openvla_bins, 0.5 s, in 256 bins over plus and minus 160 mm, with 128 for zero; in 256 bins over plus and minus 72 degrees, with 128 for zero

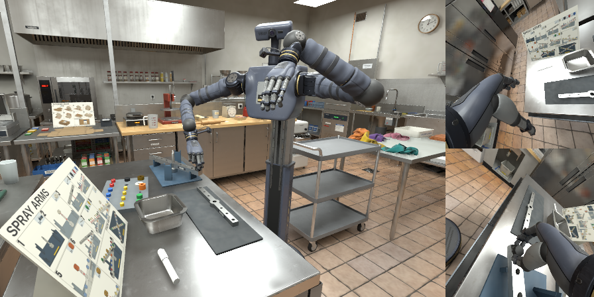R -124 93 1229, -1 96 27, 38 25 -89, 21, tips 15 29 124, 24 63 125, 6 66 125, -10 42 56, -22 41 51. L 159 -137 764, -1 97 26, 59 -21 78, 96, tips 15 12 123, 21 -106 124, 4 -106 125, -13 -107 122, -28 -104 102. Base. Camera 1392, 1 -97 -26

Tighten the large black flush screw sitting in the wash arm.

127 128 128 127 144 132 15 128 129 127 128 128 128 128 127 128 127 129 127 128 128 128 128 128 128 128 128 128 255 128 128 128 128 128 128 128 128 128 128 128 128 128 128 128 128 128 128
